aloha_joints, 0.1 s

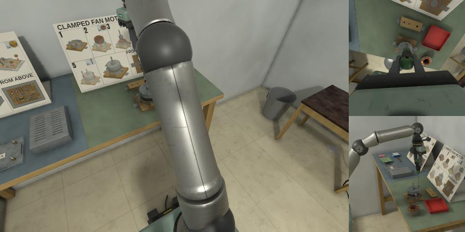R joints 1 31 -13 52 7 98 148, 611 -79 251, 0 0 -100, 35 -94 0, 32. Torso joints 329. Base. Camera 2 112 539, 59 -33 -74, -48 -87 0
[0.023, 0.537, -0.225, 0.902, 0.119, 1.713, 2.581, 0.29, 0.329, 0.000, 0.000, 0.000]

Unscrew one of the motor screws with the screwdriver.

[0.047, 0.484, -0.290, 0.986, 0.138, 1.689, 2.767, 0.22, 0.329, 0.000, 0.000, 0.000]
